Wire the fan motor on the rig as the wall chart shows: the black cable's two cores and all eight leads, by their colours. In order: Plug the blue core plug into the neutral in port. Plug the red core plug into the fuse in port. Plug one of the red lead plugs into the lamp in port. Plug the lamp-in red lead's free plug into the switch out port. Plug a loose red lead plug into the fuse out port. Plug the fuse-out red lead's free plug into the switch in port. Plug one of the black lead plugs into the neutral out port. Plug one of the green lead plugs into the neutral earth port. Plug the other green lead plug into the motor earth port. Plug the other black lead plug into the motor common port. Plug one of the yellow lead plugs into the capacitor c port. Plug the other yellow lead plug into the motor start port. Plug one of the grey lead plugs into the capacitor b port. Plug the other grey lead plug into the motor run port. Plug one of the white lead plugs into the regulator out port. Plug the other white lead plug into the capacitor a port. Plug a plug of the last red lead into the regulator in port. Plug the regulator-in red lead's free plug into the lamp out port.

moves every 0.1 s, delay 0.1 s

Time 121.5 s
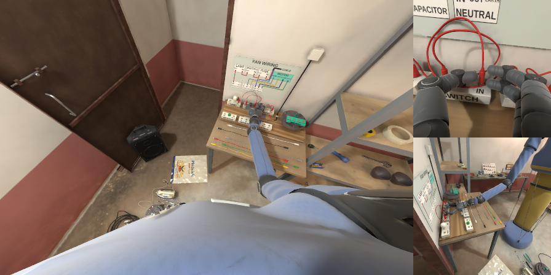C557 R611718478529515595596498471017t500480658i515519660m485520660e578679289

R501492503m500499500
R502488505
R501490503
hold
hold
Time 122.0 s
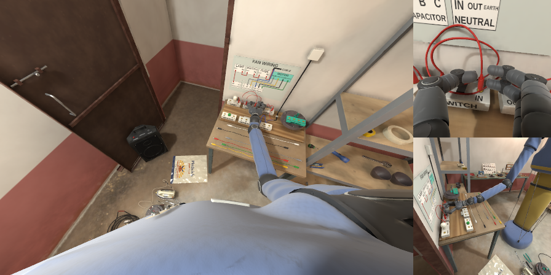C557 R612715480529515595596498471017t500480658i515519660m485519660e578678290

R499498499
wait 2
R498500498500500501500
R498502496
R498503495501500502500
R498502495
R498501497
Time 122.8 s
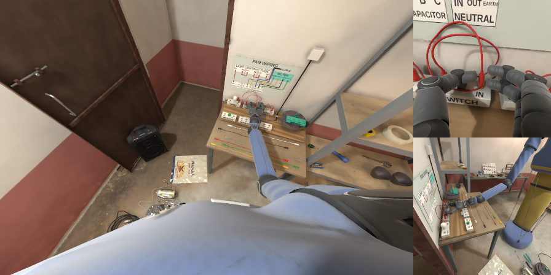C557 R612717478528515595596500471017t500480658i515519660m485519660e577679289

hold
hold
hold
Rt500504500i500496500m500496500
Rt500505500i500495500m500495500
Ri500495500m500495500
